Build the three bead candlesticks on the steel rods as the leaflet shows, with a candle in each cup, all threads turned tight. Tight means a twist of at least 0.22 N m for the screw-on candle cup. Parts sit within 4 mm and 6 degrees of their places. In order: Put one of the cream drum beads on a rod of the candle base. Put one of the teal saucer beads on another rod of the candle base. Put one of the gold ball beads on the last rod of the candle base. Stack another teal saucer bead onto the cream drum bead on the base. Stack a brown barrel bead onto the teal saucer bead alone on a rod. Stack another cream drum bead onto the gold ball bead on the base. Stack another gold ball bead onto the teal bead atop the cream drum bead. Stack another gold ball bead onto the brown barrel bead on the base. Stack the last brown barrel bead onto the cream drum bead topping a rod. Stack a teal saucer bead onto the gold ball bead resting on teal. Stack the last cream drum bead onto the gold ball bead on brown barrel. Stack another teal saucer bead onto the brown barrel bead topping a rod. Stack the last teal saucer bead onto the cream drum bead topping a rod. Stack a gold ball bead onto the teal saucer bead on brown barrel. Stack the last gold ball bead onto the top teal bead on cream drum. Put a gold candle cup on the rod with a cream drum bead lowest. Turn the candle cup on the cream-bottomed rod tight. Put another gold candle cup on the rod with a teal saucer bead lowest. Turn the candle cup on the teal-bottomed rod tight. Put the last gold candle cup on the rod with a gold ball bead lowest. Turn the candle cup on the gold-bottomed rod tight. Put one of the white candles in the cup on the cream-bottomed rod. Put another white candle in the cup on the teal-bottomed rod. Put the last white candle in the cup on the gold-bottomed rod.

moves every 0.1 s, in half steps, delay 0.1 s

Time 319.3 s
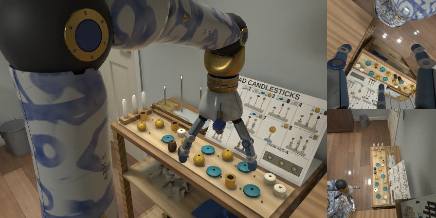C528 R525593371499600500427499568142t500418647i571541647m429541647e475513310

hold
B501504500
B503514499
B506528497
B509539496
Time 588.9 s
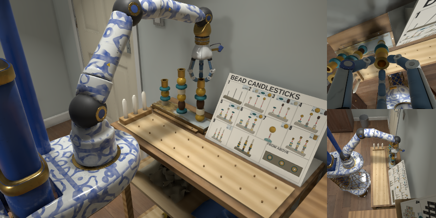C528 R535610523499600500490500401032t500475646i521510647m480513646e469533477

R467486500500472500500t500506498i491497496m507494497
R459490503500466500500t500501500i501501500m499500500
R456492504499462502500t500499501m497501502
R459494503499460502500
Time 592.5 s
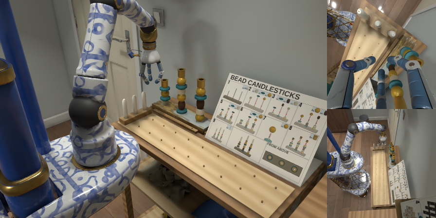C528 R480620541499600499571501571032t500476646i521512646m479512647e455525471

R478518519500462500500
R480518519500462500500
R478520523502462501500
R478522523502462501500
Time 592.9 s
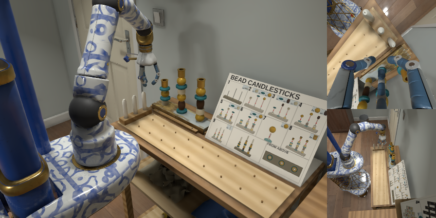C528 R476624545499600499549501587032t500476646i521512646m479512647e455527474

R478524523500462500500
R480526524500462500500
R482528525500462500500
R485528524502466501500
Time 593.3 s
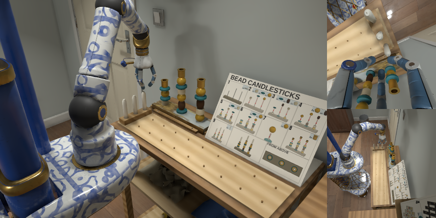C528 R471629550499600499523501597032t500476646i521512646m479512647e456530479

R486524520502472501500
R492518512500482500500
R496510505500490500500
R499502502
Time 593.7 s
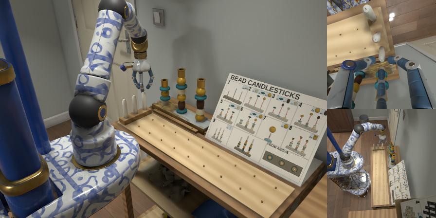C528 R469634554499600499505501600032t500476646i521512646m479512647e457533483

hold
hold
R500520500
R500542500
R502558501
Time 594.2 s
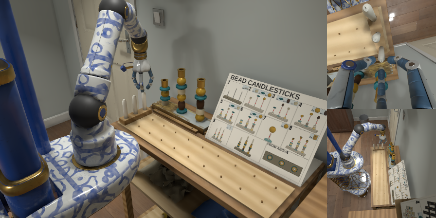C528 R469635554499600499504501600032t500476646i521512646m479512647e458534483

R502560501t500502500i498499500m503499500
R500558500m503498499
R500550500t500505498i494496497m507496497
R501540498t500501500i500499500m501500500
